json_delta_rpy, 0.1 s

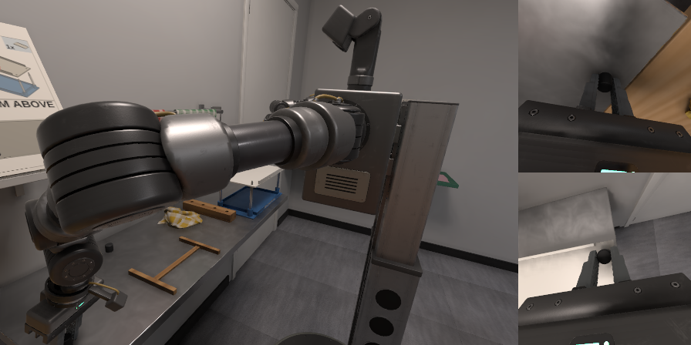R 549 -471 187, 42 0 -91, -1 -100 0, 20. L 476 553 16, 25 4 -97, -17 99 0, 21. Base. Camera 10 768 487, 36 -89 -28, -92 -39 7

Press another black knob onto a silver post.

{"right": {"position": {"x": -0.7, "y": 0.0, "z": -1.1}, "grip": 0.00}, "left": {"grip": 0.13}}
